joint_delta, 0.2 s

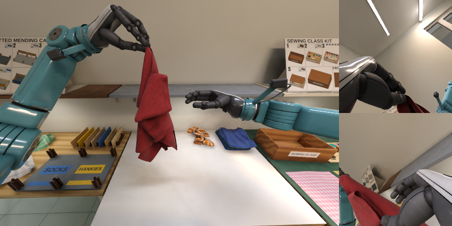R joints 120 60 -108 115 22 15 167, 482 -71 1243, -24 97 -1, 97 24 1, 37, tips 15 21 124, 21 73 125, 4 73 125. L joints 96 26 -36 69 142 -69 -43, 491 63 1390, -13 -87 -47, 7 46 -88, 0, tips 16 -38 125, 22 -50 126, 4 -47 126. Torso joints 283. Base. Head 0 28. Camera 170 0 1367, 89 0 -46, 0 -100 0

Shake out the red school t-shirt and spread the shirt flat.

R472477529520541451461501t500500500i500500500m500500500 L493500500502500500496500t504466484i496522489m502511493 T504
